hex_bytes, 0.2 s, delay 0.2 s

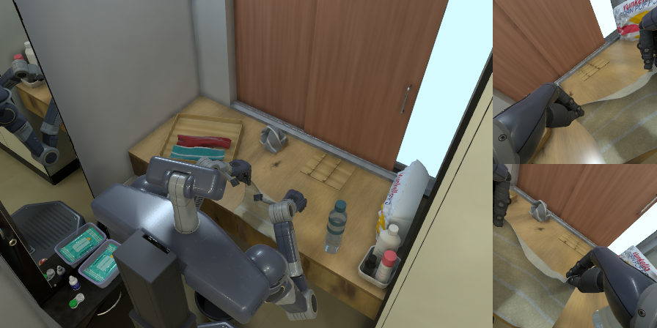R 146 1303 1038, 3 96 27, 49 -25 83, 0, tips 15 43 125, 25 49 125, 5 53 126, -13 47 122, -28 49 110. L -14 1292 1160, 25 96 10, -68 25 -69, 0, tips 14 -49 123, 25 -45 124, 3 -50 127, -11 -46 120, -28 -49 109. Base. Camera 2235, -1 72 70, 100 1 0

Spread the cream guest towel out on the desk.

7DF844885821806805FFF8008008008008008008008008008008008008008008007DF7B88847D98047FEFFF800800800800800800800800800800800800800800800800800800
